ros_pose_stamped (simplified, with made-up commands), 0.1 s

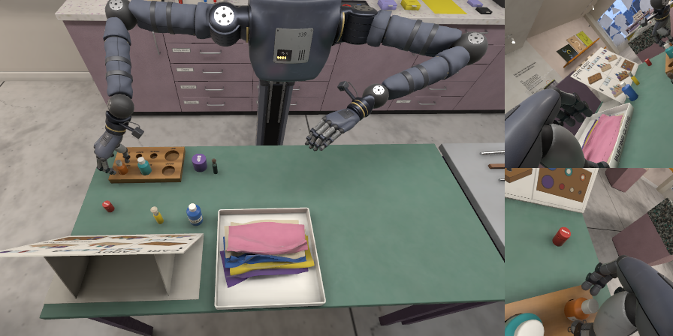R 390 -608 67, -6 1 -100, 70 -72 -5, 42, tips 15 18 125, 24 75 126, 7 76 125, -10 40 66, -21 39 60. L 430 53 205, 30 -46 -84, -41 73 -54, 65, tips 15 -7 124, 21 -87 126, 4 -87 125, -12 -88 121, -27 -89 109. Base. Camera 978 -198 826, -59 6 -80, 6 100 3
right_pose: {position: {x: 0.3896, y: -0.6076, z: 0.0673}, orientation: {x: -0.926, y: -0.377, z: 0.027, w: 0.018}}
right_gripper: {position: 0.0424}
right_thumb: {thumb_x: 0.0151, thumb_y: 0.0180, thumb_z: 0.1247}
right_index: {index_x: 0.0236, index_y: 0.0753, index_z: 0.1258}
right_middle: {middle_x: 0.0068, middle_y: 0.0756, middle_z: 0.1254}
right_ring: {ring_x: -0.0098, ring_y: 0.0404, ring_z: 0.0659}
right_little: {little_x: -0.0210, little_y: 0.0390, little_z: 0.0595}
left_pose: {position: {x: 0.4300, y: 0.0525, z: 0.2046}, orientation: {x: -0.249, y: 0.926, z: -0.269, w: 0.087}}
left_gripper: {position: 0.0650}
left_thumb: {thumb_x: 0.0146, thumb_y: -0.0069, thumb_z: 0.1245}
left_index: {index_x: 0.0212, index_y: -0.0869, index_z: 0.1256}
left_middle: {middle_x: 0.0038, middle_y: -0.0869, middle_z: 0.1252}
left_ring: {ring_x: -0.0123, ring_y: -0.0875, ring_z: 0.1214}
left_little: {little_x: -0.0271, little_y: -0.0888, little_z: 0.1093}
base: {forward: 0.0000, left: 0.0000, turn_left: 0.000}

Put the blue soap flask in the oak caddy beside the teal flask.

right_pose: {position: {x: 0.3896, y: -0.6067, z: 0.0877}, orientation: {x: -0.926, y: -0.377, z: 0.027, w: 0.019}}
right_thumb: {thumb_x: 0.0153, thumb_y: 0.0177, thumb_z: 0.1247}
right_index: {index_x: 0.0240, index_y: 0.0748, index_z: 0.1258}
right_middle: {middle_x: 0.0069, middle_y: 0.0756, middle_z: 0.1254}
right_ring: {ring_x: -0.0099, ring_y: 0.0404, ring_z: 0.0654}
right_little: {little_x: -0.0216, little_y: 0.0391, little_z: 0.0591}
left_pose: {position: {x: 0.4299, y: 0.0527, z: 0.2046}, orientation: {x: -0.249, y: 0.926, z: -0.269, w: 0.087}}
left_gripper: {position: 0.0652}
left_thumb: {thumb_x: 0.0146, thumb_y: -0.0068, thumb_z: 0.1245}
left_index: {index_x: 0.0211, index_y: -0.0871, index_z: 0.1256}
left_middle: {middle_x: 0.0039, middle_y: -0.0872, middle_z: 0.1252}
left_ring: {ring_x: -0.0123, ring_y: -0.0877, ring_z: 0.1214}
left_little: {little_x: -0.0270, little_y: -0.0895, little_z: 0.1091}
